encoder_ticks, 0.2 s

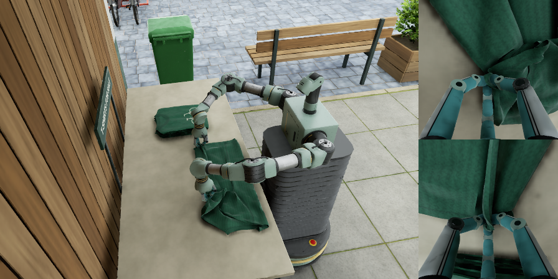R joints 101 39 -118 86 -105 81 -144, 565 -267 819, 4 -1 -100, 97 -26 4, 2, tips 0 -10 144, 8 5 144, -7 4 144. L joints 99 19 -119 65 -91 90 -161, 584 152 824, -14 -1 -99, -99 -10 14, 1, tips 0 11 145, 5 -5 143, -5 -5 143. Torso joints 281. Base. Camera 700 1183 2117, -10 -75 -65, -99 17 -4
3194,2487,708,3024,857,2971,408,2,0,-10,144,8,5,144,-7,4,144,3174,2259,689,2790,1014,3071,212,1,0,11,145,5,-5,143,-5,-5,143,281,0,0,2048

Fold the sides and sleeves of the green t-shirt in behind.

3194,2487,708,3024,857,2970,408,21,0,12,130,-19,-11,121,19,-11,122,3174,2261,690,2795,1013,3069,216,21,0,-12,130,-19,11,121,19,11,122,281,0,0,2048
